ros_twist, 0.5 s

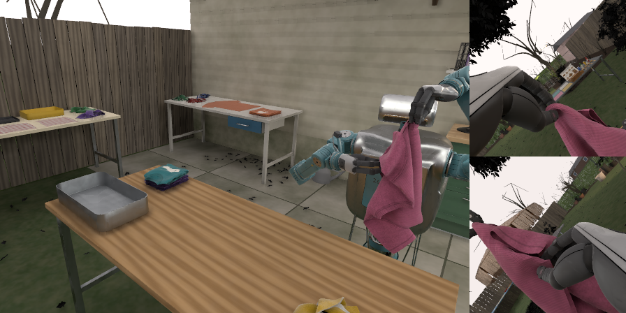R 572 56 1247, -27 95 16, 96 27 0, 2, tips 16 41 122, 21 57 124, 4 60 124. L 582 118 1394, 56 -14 -82, -79 20 -58, 0, tips 15 -41 122, 21 -56 125, 4 -55 124. Base. Camera 1528 270 1576, -72 -61 -34, -65 76 2

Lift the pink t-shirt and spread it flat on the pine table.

right_twist: {linear: {x: 0.000, y: 0.003, z: 0.004}, angular: {x: 0.00, y: 0.00, z: 0.00}}
right_gripper: {position: 0.000}
right_thumb: {thumb_x: 0.000, thumb_y: 0.005, thumb_z: -0.003}
right_index: {index_x: 0.000, index_y: -0.005, index_z: -0.001}
right_middle: {middle_x: 0.000, middle_y: -0.005, middle_z: 0.000}
left_twist: {linear: {x: 0.000, y: 0.000, z: 0.000}, angular: {x: 0.00, y: 0.00, z: 0.00}}
left_gripper: {position: 0.000}
left_thumb: {thumb_x: 0.000, thumb_y: 0.000, thumb_z: 0.000}
left_index: {index_x: 0.000, index_y: 0.000, index_z: 0.000}
left_middle: {middle_x: 0.000, middle_y: 0.000, middle_z: 0.000}
cmd_vel: {linear: {x: 0.000, y: 0.000}, angular: {z: 0.000}}
